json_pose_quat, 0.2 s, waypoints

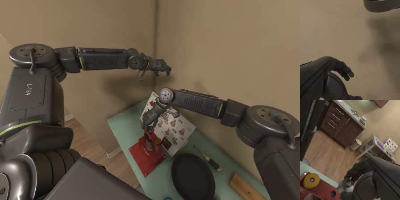R 376 145 332, 0 0 -100, -79 62 0, 21, tips 12 22 104, 20 56 105, 5 55 105, -9 36 47, -18 35 43. L 623 180 507, 62 -2 -79, -33 90 -28, 41, tips 12 -13 105, 20 -66 106, 5 -66 105, -8 -34 55, -18 -33 50. Base. Camera 130 36 801, 65 29 -70, 41 -91 0
{"right": {"position": [0.376, 0.145, 0.332], "rotation": [0.001, -0.437, 0.899, -0.002], "gripper": 0.021, "thumb": [0.012, 0.022, 0.104], "index": [0.020, 0.056, 0.105], "middle": [0.005, 0.055, 0.105], "ring": [-0.009, 0.036, 0.047], "little": [-0.018, 0.035, 0.043]}, "left": {"position": [0.623, 0.180, 0.507], "rotation": [0.316, -0.204, 0.923, -0.080], "gripper": 0.041, "thumb": [0.012, -0.013, 0.105], "index": [0.020, -0.066, 0.106], "middle": [0.005, -0.066, 0.105], "ring": [-0.008, -0.034, 0.055], "little": [-0.018, -0.033, 0.050]}, "base": [0.000, 0.000, 0.000]}

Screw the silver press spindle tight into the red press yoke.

{"right": {"position": [0.376, 0.143, 0.333], "gripper": 0.006, "thumb": [0.013, 0.039, 0.099], "index": [0.018, 0.045, 0.102], "middle": [0.004, 0.048, 0.103], "ring": [-0.009, 0.036, 0.046], "little": [-0.018, 0.034, 0.043]}, "left": {"position": [0.622, 0.178, 0.507], "rotation": [0.316, -0.203, 0.923, -0.079], "middle": [0.005, -0.067, 0.105], "ring": [-0.008, -0.034, 0.056]}}
